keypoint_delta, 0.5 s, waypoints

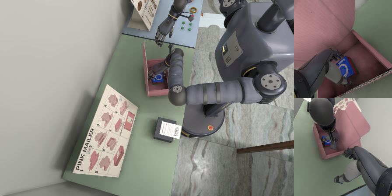R 125 795 739, 0 100 0, -70 0 -71, 83, tips 15 -2 124, 21 96 125, 4 96 126, -13 96 121, -27 95 107. L 76 927 554, 1 99 -14, 100 0 9, 83, tips 15 2 124, 21 -96 125, 4 -96 125, -13 -96 122, -28 -97 106. Base. Camera 973, 1 92 39, 100 -1 0

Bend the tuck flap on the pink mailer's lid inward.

R500500500497500497503500503t500501500i500500500m500499500r500500500l500501500 L517392474484510533475495531t500500500i500500500m500500500r500499500l500500500 B498500500
